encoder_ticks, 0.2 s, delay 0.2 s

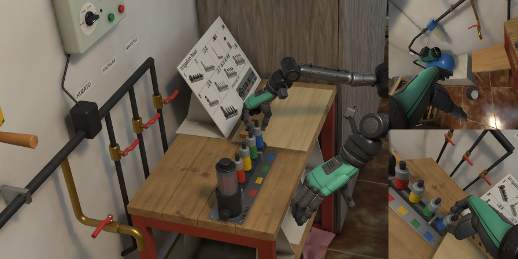R joints 16 35 -3 103 25 -74 19, 535 -343 874, 2 0 -100, 99 -14 2, 19, tips 15 29 124, 25 64 126, 7 62 125, -10 43 56, -22 42 51. L joints 54 86 -36 132 67 -81 55, 429 305 1075, -1 0 -100, -99 -17 0, 96, tips 15 12 123, 21 -106 124, 4 -106 125, -13 -107 122, -28 -104 102. Torso joints 285. Base. Camera 594 1346 1970, 7 -84 -54, -99 -1 -11
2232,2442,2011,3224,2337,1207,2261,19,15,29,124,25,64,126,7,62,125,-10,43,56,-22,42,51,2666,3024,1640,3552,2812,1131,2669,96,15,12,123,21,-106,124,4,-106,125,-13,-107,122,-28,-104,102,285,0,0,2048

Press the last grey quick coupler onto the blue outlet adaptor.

2233,2442,2011,3227,2337,1205,2262,22,16,28,124,25,66,126,8,64,126,-10,43,56,-21,42,51,2665,3025,1639,3552,2812,1133,2669,96,15,12,123,21,-106,124,4,-106,125,-13,-107,122,-28,-104,102,285,0,0,2048
